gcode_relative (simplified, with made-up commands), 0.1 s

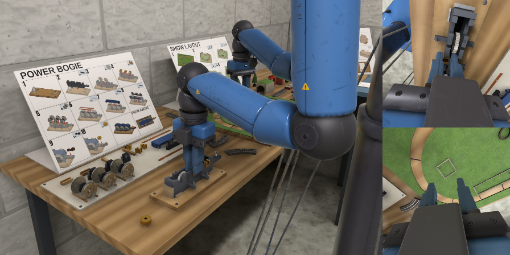R 305 -400 117, 0 0 -100, -64 -77 0, 40. L 296 93 60, 0 0 -100, 96 -28 0, 14. Base. Camera 33 772 460, 34 -86 -37, -93 -37 0

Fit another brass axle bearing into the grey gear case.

T2 G91 G1 X0.1 Y0.0 Z3.3 A0.0 B0.0 C0.0 S25.2
